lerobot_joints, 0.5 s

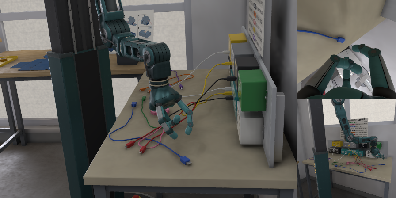R joints 10 9 81 0 -90 2, 520 -84 81, 63 -14 -76, 74 -17 65, 38, tips 0 29 107, 23 13 153, -22 13 152. Torso joints 834. Base. Camera 1245 -815 554, -72 62 -33, 67 74 -7
{"j1.pos": 10.4, "j2.pos": 9.3, "j3.pos": 80.8, "j4.pos": 0.1, "j5.pos": -89.6, "j6.pos": 2.1, "grip.pos": 25, "thumb_x.pos": 0.0, "thumb_y.pos": 29.4, "thumb_z.pos": 106.9, "index_x.pos": 22.5, "index_y.pos": 13.0, "index_z.pos": 152.7, "middle_x.pos": -22.4, "middle_y.pos": 13.0, "middle_z.pos": 152.1, "t1.pos": 834.1, "forward.pos": 0.0, "left.pos": 0.0, "turn_left.pos": 0.0}

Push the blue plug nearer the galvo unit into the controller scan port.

{"j1.pos": 10.0, "j2.pos": 15.9, "j3.pos": 57.5, "j4.pos": -0.2, "j5.pos": -73.3, "j6.pos": 4.8, "grip.pos": 25, "thumb_x.pos": 0.0, "thumb_y.pos": 29.4, "thumb_z.pos": 106.8, "index_x.pos": 22.4, "index_y.pos": 13.1, "index_z.pos": 152.8, "middle_x.pos": -22.3, "middle_y.pos": 13.0, "middle_z.pos": 152.1, "t1.pos": 834.1, "forward.pos": 0.0, "left.pos": 0.0, "turn_left.pos": 0.0}
